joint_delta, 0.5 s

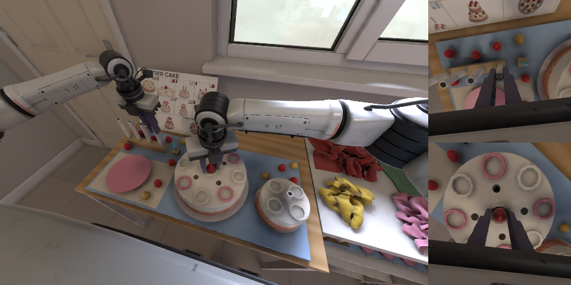R joints 90 -1 -94 92 -98 82 -116, 396 100 130, 12 7 -99, 49 -87 -1, 36. L joints 75 64 -71 99 -100 90 -148, 494 365 153, 14 0 -99, -1 -100 0, 15. Torso joints 308. Base. Camera 146 20 554, 64 17 -75, 26 -97 0

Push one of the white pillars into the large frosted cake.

R525515524509526522492500 L538494520496522553500485 B500500500
